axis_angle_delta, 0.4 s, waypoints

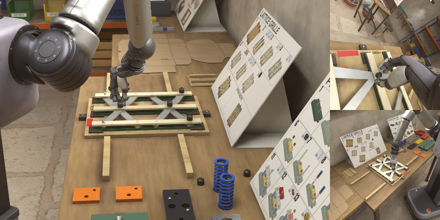R 459 -64 57, 0 0 -100, 50 87 -1, 25, tips 13 21 105, 20 58 105, 5 58 106, -8 34 55. Base. Camera -737 -766 628, 83 39 -40, 43 -90 1

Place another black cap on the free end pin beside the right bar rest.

position: -2.2 -6.5 3.0; rotation: 0.86 -0.44 -0.24 0.3; gripper: 2.6; thumb: 0.0 -0.1 -0.1; index: -0.1 0.1 0.0; middle: 0.0 0.0 0.0; ring: 0.0 0.0 0.0
base: 0.0 0.0 0.0
